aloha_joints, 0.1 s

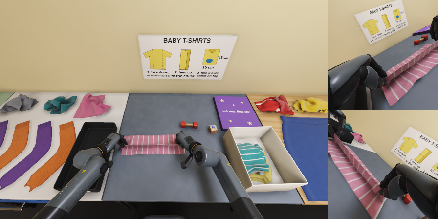R joints -11 13 -14 93 -142 26 149, 502 -78 50, 31 17 -94, 86 38 35, 0, tips 14 41 123, 24 48 124, 6 52 126, -13 48 121. L joints -14 35 -23 104 34 -18 8, 493 216 50, 27 -33 -91, -92 20 -34, 0, tips 14 -41 123, 24 -49 124, 6 -49 125, -13 -48 121. Torso joints 776. Base. Head 0 49. Camera 128 0 748, 66 0 -75, 0 -100 0
[-0.246, 0.608, -0.405, 1.821, 0.590, -0.321, 0.136, 0.00, 0.014, -0.041, 0.123, 0.024, -0.049, 0.124, 0.006, -0.049, 0.125, -0.013, -0.048, 0.121, -0.184, 0.229, -0.249, 1.623, -2.477, 0.454, 2.597, 0.00, 0.014, 0.041, 0.123, 0.024, 0.048, 0.124, 0.006, 0.052, 0.126, -0.013, 0.048, 0.121, 0.776, 0.000, 0.000, 0.000, 0.002, 0.849]

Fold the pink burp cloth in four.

[-0.268, 0.606, -0.422, 1.799, 0.596, -0.259, 0.112, 0.00, 0.021, -0.074, 0.107, 0.022, -0.029, 0.114, 0.006, -0.038, 0.119, -0.013, -0.048, 0.121, -0.209, 0.229, -0.264, 1.585, -2.389, 0.383, 2.498, 0.01, 0.021, 0.074, 0.106, 0.022, 0.028, 0.114, 0.006, 0.039, 0.119, -0.013, 0.048, 0.121, 0.776, 0.000, 0.000, 0.000, 0.000, 0.850]
